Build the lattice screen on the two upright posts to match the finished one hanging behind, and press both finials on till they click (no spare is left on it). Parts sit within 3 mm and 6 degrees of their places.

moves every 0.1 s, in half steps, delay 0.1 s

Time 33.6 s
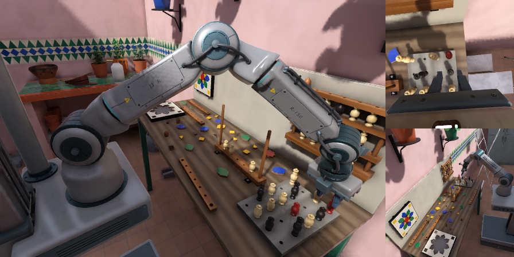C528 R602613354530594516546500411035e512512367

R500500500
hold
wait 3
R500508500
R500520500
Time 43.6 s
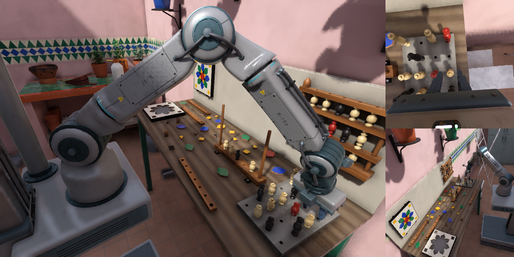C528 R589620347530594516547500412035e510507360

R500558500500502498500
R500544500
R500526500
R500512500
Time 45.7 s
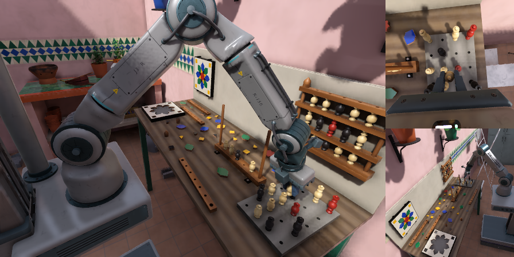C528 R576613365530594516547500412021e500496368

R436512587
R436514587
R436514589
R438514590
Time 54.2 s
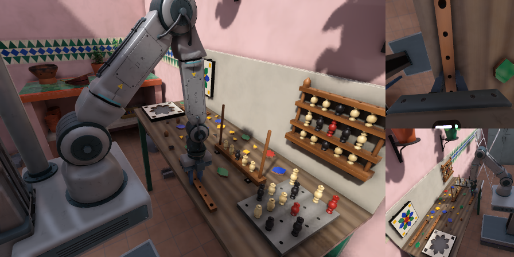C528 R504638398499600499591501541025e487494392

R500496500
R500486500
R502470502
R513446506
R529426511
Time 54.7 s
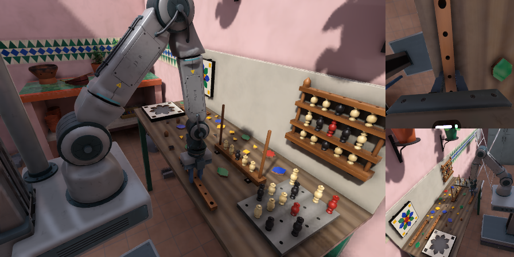C528 R504635398499600499591501541026e485491391

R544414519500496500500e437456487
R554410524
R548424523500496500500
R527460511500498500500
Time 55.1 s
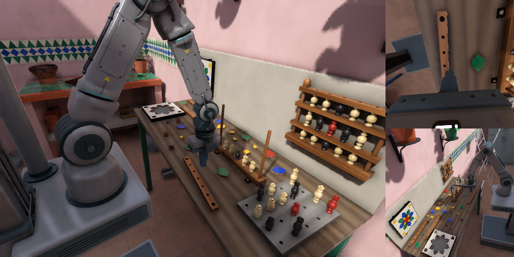C528 R512617401499600500591501542000e472482388

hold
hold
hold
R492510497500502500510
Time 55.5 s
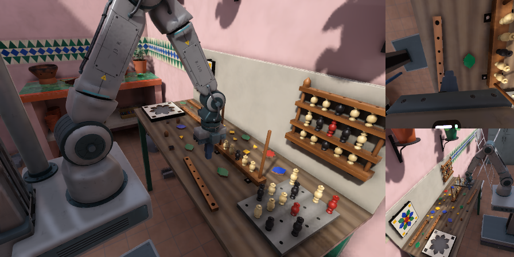C528 R516612403499600500590501543000e470481386

R485522494500504500531
R473540491500508498500
R463552488500510498509
R467544488500508498500
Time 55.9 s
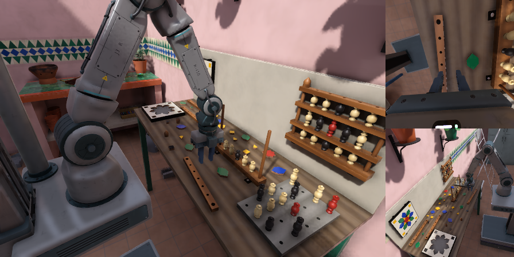C528 R512617402500600500592501540031e472482388

R479528492500506500500
R490514497
hold
hold
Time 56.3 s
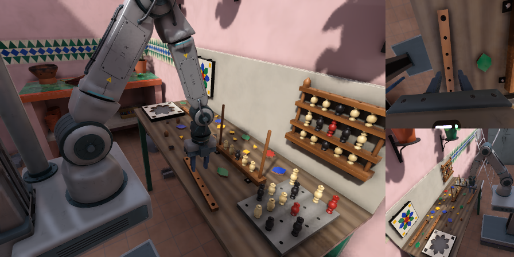C528 R507624400500600500593500536040e475484389

hold
R498500500
hold
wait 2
R498512500
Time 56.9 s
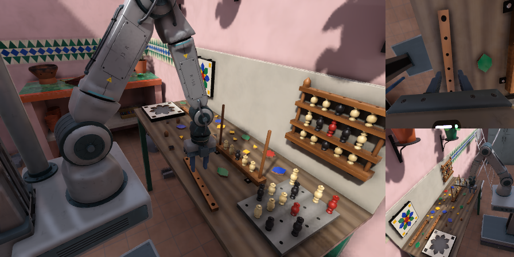C528 R507624400500600500593500536040e475484389

R496526500
R496548500
R496560500
R496552500
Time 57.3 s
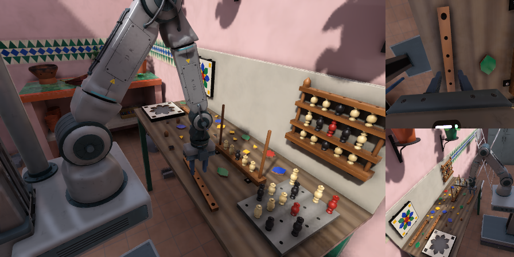C528 R506630400500600500593500536040e480488391

R498534500
R500516500
R500506500
hold
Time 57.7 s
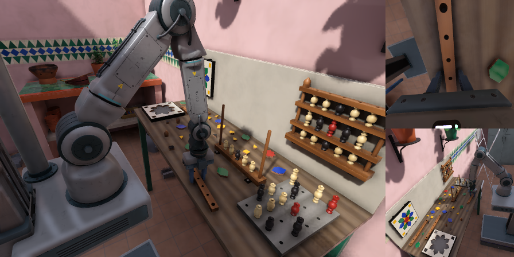C528 R506638400500600500593500536040e487494393

hold
R500498500500500500460
hold
R500500500
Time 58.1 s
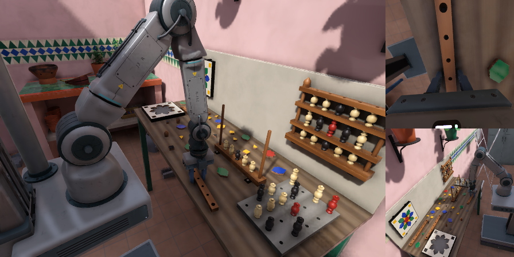C528 R506638400500600500593500536025e487494393

hold
R500498500
R500486500
R502472500
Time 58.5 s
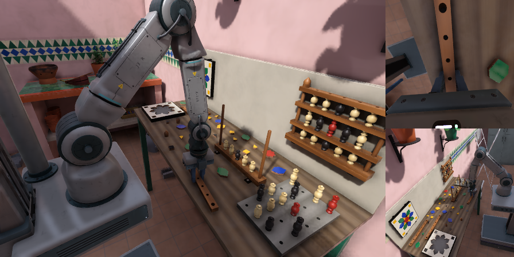C528 R506637400500600500593500536025e486493393

R514448504
R525426509500498500500
R540412517500496500500e437454485
R550408522500494500500e445462484
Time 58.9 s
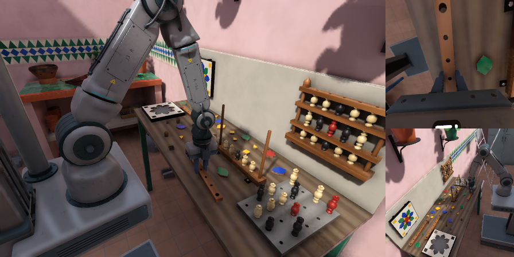C528 R510625401500600500593500537025e479487390

R556408524500494500500e456470481
R556410522500494500500e466476480
R556410522500494500500e476482481
R556408522500494500500e482486484
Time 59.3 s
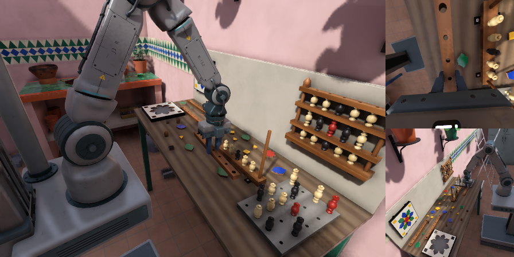C528 R521605406500600500591500541025e469480387

R556410522500494500500
R556410522500494500500
R554416520500494500500
R546426519
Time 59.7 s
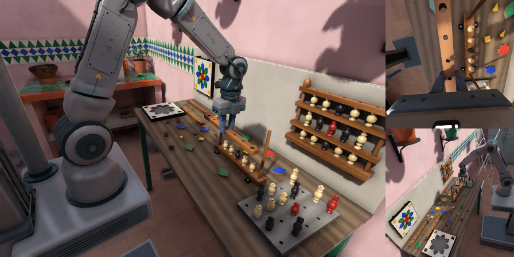C528 R533585411500600500589500545025e466478384

R533446514500498500500
R521468508500498500500
R510486503
hold
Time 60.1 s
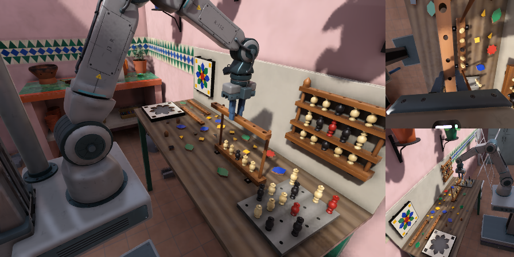C528 R540575413500600500588500547025e467478383

R500500500
hold
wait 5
R505500509
R512500519
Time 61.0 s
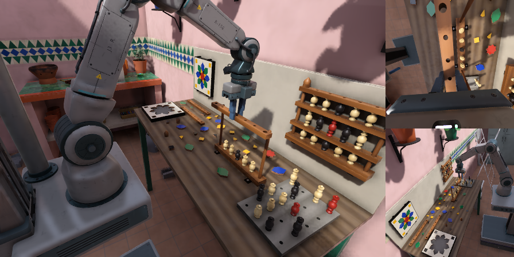C528 R540575413500600500588500547025e467478383

R522502535500500498500
R531502546
R535502550
R533504548
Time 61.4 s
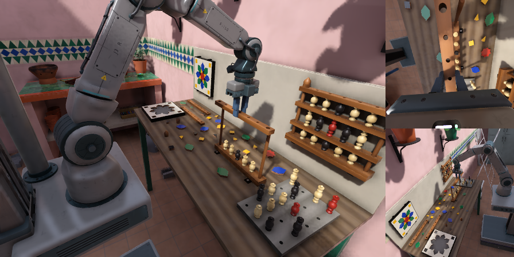C528 R545575421501600500588500547025e471481387

R524502537
R517502526500498498500
R509504513
R502508504
